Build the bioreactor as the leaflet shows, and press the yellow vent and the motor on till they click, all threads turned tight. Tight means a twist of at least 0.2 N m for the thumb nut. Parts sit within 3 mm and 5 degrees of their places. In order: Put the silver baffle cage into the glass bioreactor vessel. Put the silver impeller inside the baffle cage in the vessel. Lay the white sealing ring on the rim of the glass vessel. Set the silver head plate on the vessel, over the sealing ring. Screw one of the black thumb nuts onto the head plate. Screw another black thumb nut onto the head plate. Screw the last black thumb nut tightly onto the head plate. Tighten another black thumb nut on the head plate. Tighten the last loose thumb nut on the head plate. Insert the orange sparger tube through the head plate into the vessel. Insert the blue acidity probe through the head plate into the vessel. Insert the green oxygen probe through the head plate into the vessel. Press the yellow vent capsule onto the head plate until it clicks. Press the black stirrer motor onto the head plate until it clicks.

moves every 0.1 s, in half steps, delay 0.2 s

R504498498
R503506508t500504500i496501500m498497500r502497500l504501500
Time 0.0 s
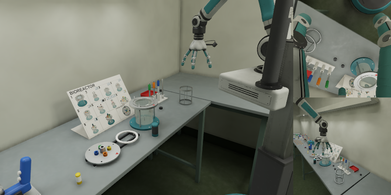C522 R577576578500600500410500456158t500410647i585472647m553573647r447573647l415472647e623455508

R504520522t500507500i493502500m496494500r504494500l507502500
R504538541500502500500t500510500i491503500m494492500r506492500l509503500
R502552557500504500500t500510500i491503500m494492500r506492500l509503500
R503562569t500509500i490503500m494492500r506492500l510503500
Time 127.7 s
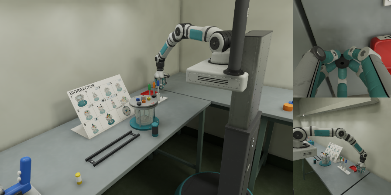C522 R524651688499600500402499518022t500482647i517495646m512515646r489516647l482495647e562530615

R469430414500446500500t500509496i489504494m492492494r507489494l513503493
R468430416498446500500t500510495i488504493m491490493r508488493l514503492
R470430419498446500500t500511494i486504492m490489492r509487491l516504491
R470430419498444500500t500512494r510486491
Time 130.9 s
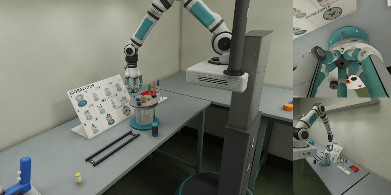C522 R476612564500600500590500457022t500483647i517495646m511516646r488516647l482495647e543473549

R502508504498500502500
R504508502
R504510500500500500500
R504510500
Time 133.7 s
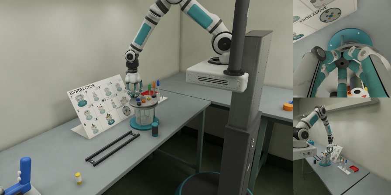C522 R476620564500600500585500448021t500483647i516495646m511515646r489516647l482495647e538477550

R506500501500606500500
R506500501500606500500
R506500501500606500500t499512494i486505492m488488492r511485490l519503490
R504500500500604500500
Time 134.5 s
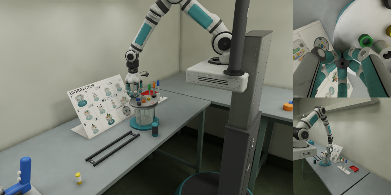C522 R476620564499600501451500413022t500483647i517495646m511516646r489517647l482495647e538477550

R504500500500606498500
R504500500500606500500t499511494i486505492m487488491r510484490
R504500500500606500500
R504500500500606500500
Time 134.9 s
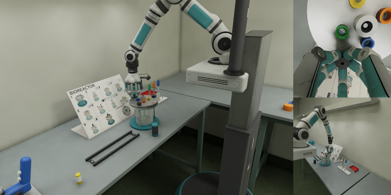C522 R476620564501600501404501472022t500483647i517495646m512516646r489517647l482495647e538477550

R502502500500606500500
R502502500500606500500
R502500500500606500500
R502502500500604500500
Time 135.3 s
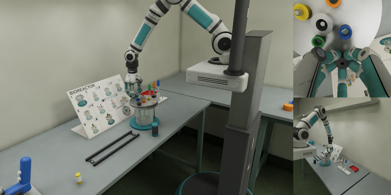C522 R476620564501600500412501548022t500483647i517495646m511516646r489516647l482495647e538477550

R504502500500604500500
R504500500500606500500
R504502502500606500500
R504502502500606500500
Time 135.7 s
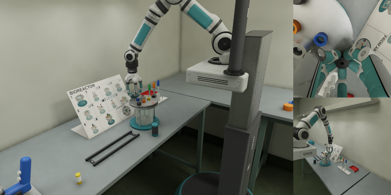C522 R476620564501600500481500598021t500483647i517495646m511515646r488516647l482495647e538478550

R504500502500606500500t499512494r511485490
R504502502500604500500t499512494
R504502502500604500500t499512493
R504502502500606500500t499512493
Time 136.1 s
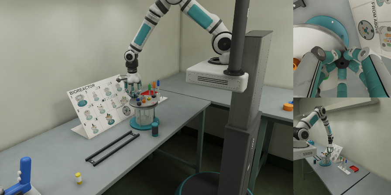C522 R476620564501600499547500588021t500482647i517495646m511515646r488516647l482495647e538478550

R504502502500606500500
R504502502500604500500
R504502502500588500500
R504500502502550500500
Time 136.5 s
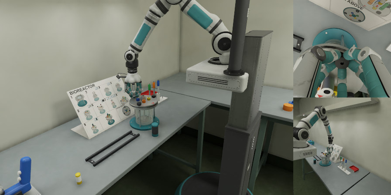C522 R476620564500600499596500529021t500483646i517495646m511515646r488516647l482495647e538478550

Rt499512494r512486490
hold
hold
R504500500t499507497i492503496m492493495r507491495l512503494
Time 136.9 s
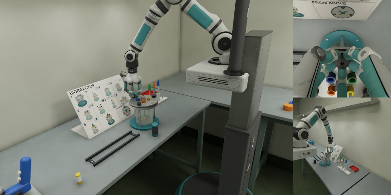C522 R476620564500600500600500498022t500482647i517495646m511515646r488516647l482495647e538478550

Rt500501499i499501499m499499499r501498499l502501499
R506496501t500500499i501500500m500501500r500501500l499500500
R506494499500492500500t500499500
R504494498500456500500m500501500r500501500
R504494498500416500500t500500499i501500500l500500499
R504496500500398500500t500497499i503499499m502503499r498503499l496499499
R504498500500394500500t500495499i504497499m503504500l495498499
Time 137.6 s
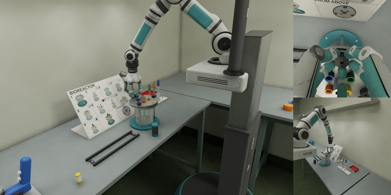C522 R476620564500600500599500512025t500480647i519495647m512517647r488517647l480494647e538477550

R502498500500394500500t500495499m503503500r498502500l496499500
R502498500500394500500t500498500l498499500
R502498500498394500500
R502498500498394500500i500500501
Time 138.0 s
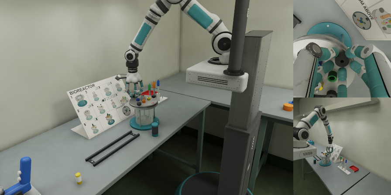C522 R476619564500600500555500584034t500475646i523493646m514520646r486520646l476492646e538477550

R504498500500394502500l501500500
R504498500500394500500
R502498500500394500500
R502498500500394500500
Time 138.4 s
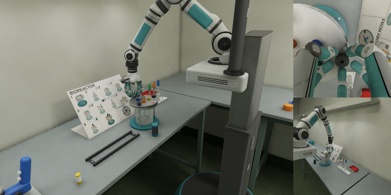C522 R476619564500600500488500599034t500475646i524492647m515520646r485520647l476492646e538477550

R504498500500394500500
R504498500500392500500
R502498500500392500500
R502498500500394500500
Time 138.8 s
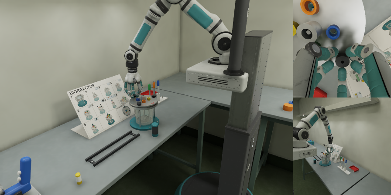C522 R476619564501600500421500561034t500475646i523492647m515520646r485520647l477492646e538477550

R502498500500394500500
R504498500500394500500
R504498500500394500500
R502498500500394500500
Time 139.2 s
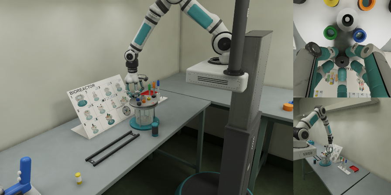C522 R476619564501600501401501486034t500475646i523492647m515520646r485520647l477492646e538477550

R502498500500394500500
R502498500500394500500
R504498500500394500500
R504496500500394500500
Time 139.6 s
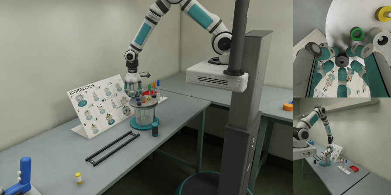C522 R476620564500600501449501414034t500475646i523492647m515520646r485520647l477492646e538477550

R504496500500394500500
R502498502500394500500
R502498502500394500500
R502498500500394500500
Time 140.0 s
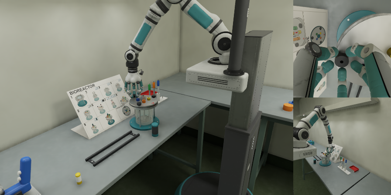C522 R476619564500600501526501403034t500475646i523492647m515520646r485520647l477492646e539477550

R504498500498394502500
R504498500498422502500
R502498500500464500500
R502498500
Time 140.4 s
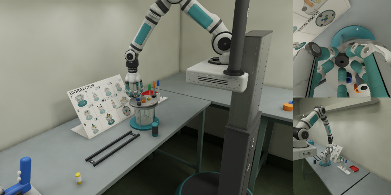C522 R476619564500600500582500442034t500475646i523492647m515520646r485520647l477492646e539477550

hold
Ri499500500
Rt500503500i496502500m498497500r502497500l503501500
R504500500t500504500i495502500m497496500r503496500l504501500
Rt500504500i495502500r503495500l504501500
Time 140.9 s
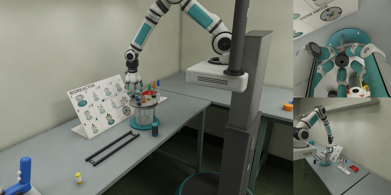C522 R476619564500600500590500456034t500475646i523492647m515520646r485520647l477492646e539477550

R502500500t500504500i494502500m497496500r503495500l504502500
R502500500500528500500t500505500i494502499m497496500r503495499l504502500
R504500500500570500500t500499500i499500499m497496500r501499499l501500500
R504500500500598500500t500502499i494502497m497497498r504495497l505501498
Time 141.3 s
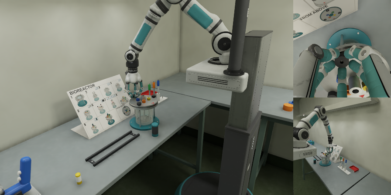C522 R476620564500600500589500454025t500480647i518494648m512516647r488516648l480494647e538477550

R502500500500606500500t500507496i488504493m494492494r507489493l511502494
R502500500500606500500t500512493i483507490m491488490r510484490l517504490
R502500500502606500500t500512494i482507490m490487491r510484490l517504490
R502498500502606500500m489488491
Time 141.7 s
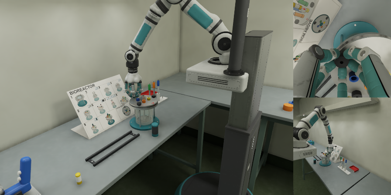C522 R476620564500600500546500411023t500480647i517494647m511515647r489516647l481495647e538477550

R502498500500606500500l517503491
R502498500500606500500i483507490m489489492
R502498500500608500500
R504498500500608502500
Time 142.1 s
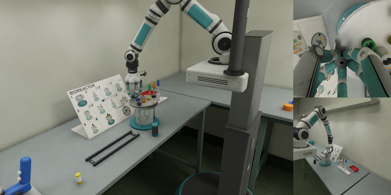C522 R476620564501600500460501408021t500481646i517494647m511514646r489515647l482495646e538477550

R504498502500606502500
R504498502500606500500
R504498502500606500500
R504498500500606500500i483507490m489489491l517502491
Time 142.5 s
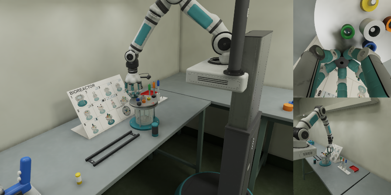C522 R476620564500600500410500456021t500481646i517494647m511514646r489515647l482495646e538477550

R504498500500606500500
R504498502500606500500
R504498502500606500500
R504498500500606500500
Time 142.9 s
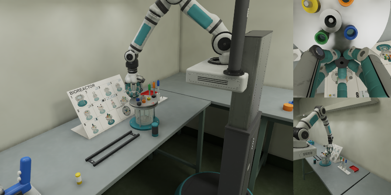C522 R476620564500600500405500533021t500481646i517495647m511514646r489515647l482495646e538477550

R504498500500606500500
R506498501500608500500
R506498501500608500500
R506498501500606500500
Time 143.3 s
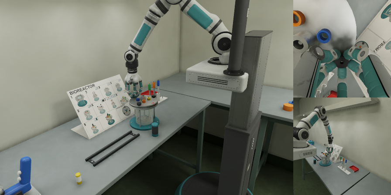C522 R476620564501600500457500590021t500481646i517495647m511514646r489515647l482494646e538478550

R506498501500606500500
R506498501500606500500
R504498500500606500500
R504498498500606500500
